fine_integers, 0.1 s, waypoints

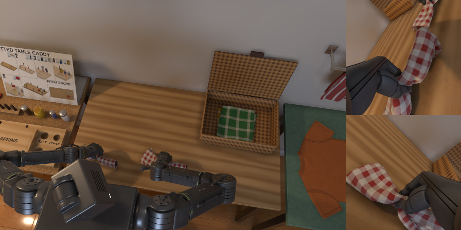R 378 -155 37, 0 0 -100, 99 -11 0, 0, tips 14 29 105, 18 42 106, 3 41 106, -11 39 102, -23 40 92. L 365 164 36, 0 0 -100, -75 66 0, 0, tips 14 -31 104, 18 -43 106, 6 -42 105, -11 -39 103, -23 -40 92. Base. Camera -50 -260 1420, 45 6 -89, 14 -99 1
37847,-15546,3652,23389,20963,26,0,1379,2936,10485,1814,4212,10552,284,4150,10629,-1072,3865,10225,-2348,4009,9206,36450,16356,3608,-12893,28618,-57,0,1361,-3054,10447,1787,-4309,10578,566,-4162,10527,-1053,-3888,10265,-2338,-3972,9170,0,0,0

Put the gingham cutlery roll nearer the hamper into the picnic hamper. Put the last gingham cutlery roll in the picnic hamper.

37916,-15535,4543,23379,20965,51,0,1730,6554,8450,1528,2081,9411,474,3108,9987,-1065,3877,10236,-2351,3985,9197,36445,16338,4556,-12890,28617,-54,0,1763,-6494,8513,1583,-2208,9480,405,-3167,9948,-1048,-3865,10208,-2334,-4043,9163,61,56,7
